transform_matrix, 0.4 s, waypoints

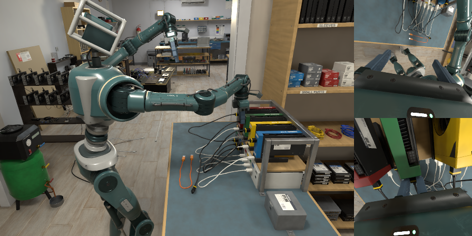R 625 -329 1031, 8 -6 -100, -57 -82 0, 17. L 454 10 1329, -9 -43 -90, -59 -71 40, 110. Base. Camera -247 -1049 1514, 51 77 -39, 83 -56 -3
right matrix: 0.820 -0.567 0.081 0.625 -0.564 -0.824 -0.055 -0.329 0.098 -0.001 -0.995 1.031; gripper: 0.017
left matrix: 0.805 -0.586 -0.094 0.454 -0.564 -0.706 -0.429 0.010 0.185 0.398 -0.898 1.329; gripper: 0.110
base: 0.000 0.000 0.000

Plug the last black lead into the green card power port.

right matrix: 0.820 -0.567 0.084 0.625 -0.564 -0.824 -0.056 -0.328 0.100 -0.002 -0.995 1.032; gripper: 0.032
left matrix: 0.805 -0.586 -0.094 0.453 -0.564 -0.706 -0.429 0.010 0.185 0.398 -0.898 1.330
